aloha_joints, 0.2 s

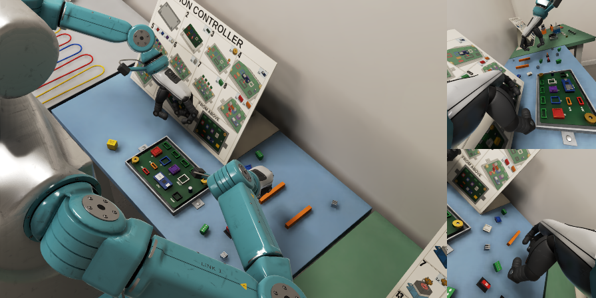R joints 54 51 -76 119 25 -67 69, 450 -181 882, -1 3 -100, 99 11 0, 22, tips 17 21 107, 16 73 108, 7 43 74. L joints 70 42 -91 83 118 -42 -37, 460 119 877, -30 -24 -92, -48 87 -7, 23, tips 17 -21 106, 17 -73 107, 6 -43 75. Torso joints 351. Base. Camera -57 -648 1917, 42 47 -78, 76 -65 1
[1.225, 0.737, -1.586, 1.444, 2.065, -0.742, -0.652, 0.24, 0.017, -0.021, 0.106, 0.017, -0.073, 0.107, 0.006, -0.043, 0.075, 0.936, 0.889, -1.334, 2.080, 0.432, -1.174, 1.198, 0.23, 0.017, 0.021, 0.107, 0.016, 0.073, 0.108, 0.007, 0.043, 0.074, 0.351, 0.000, 0.000, 0.000]

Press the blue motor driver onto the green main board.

[1.310, 0.680, -1.753, 1.586, 1.772, -0.495, -0.224, 0.24, 0.017, -0.020, 0.106, 0.017, -0.072, 0.107, 0.006, -0.044, 0.074, 0.935, 0.952, -1.364, 2.138, 0.453, -1.080, 1.069, 0.23, 0.016, 0.020, 0.107, 0.016, 0.073, 0.108, 0.007, 0.043, 0.074, 0.351, 0.000, 0.000, 0.000]
